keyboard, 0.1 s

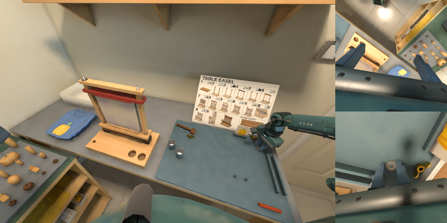R 486 588 383, 0 100 0, -20 0 98, 22. L -340 168 122, 0 100 0, -99 0 -17, 110. Base. Camera 608, 0 66 75, 100 0 0

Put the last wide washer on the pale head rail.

R> a1 r8 x1
